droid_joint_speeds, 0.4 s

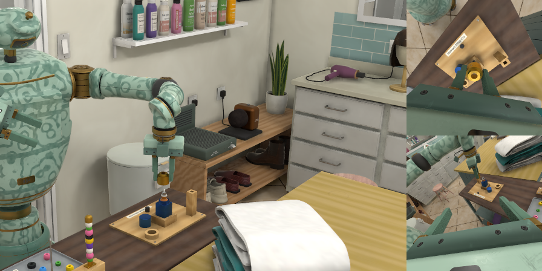R joints 59 42 -31 143 -130 81 2, 399 -53 270, 38 82 -43, 88 -47 -12, 110. L joints 100 39 -84 78 -131 119 140, 578 255 136, 0 0 -100, 63 78 0, 34. Torso joints 290. Camera 1917 -621 822, -75 57 -33, 59 80 4

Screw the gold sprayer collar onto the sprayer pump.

[0.00, 0.00, 0.00, 0.00, 0.00, 0.00, 0.00, 0.00, -0.02, -0.28, 0.10, -0.42, -0.15, 0.10, 0.82, 0.75, 0.000]
